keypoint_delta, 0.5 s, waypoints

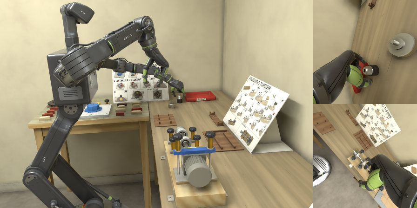R -27 238 1071, -32 94 -12, 88 34 33, 26, tips 15 18 124, 15 75 126, 7 44 74, -10 40 66, -22 39 60. L 142 534 1908, 18 91 38, -90 0 44, 37, tips 15 -11 124, 15 -83 126, 6 -44 74, -10 -40 66, -21 -39 59. Base. Camera 1407, -1 29 96, 100 5 0

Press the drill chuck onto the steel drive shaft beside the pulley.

R500500499500500501500500501t500500500i500500500m500500500r500500500l500500500 L500523499495500503503500499t500501500i500500500m500501500r500500500l500500500 B500500500
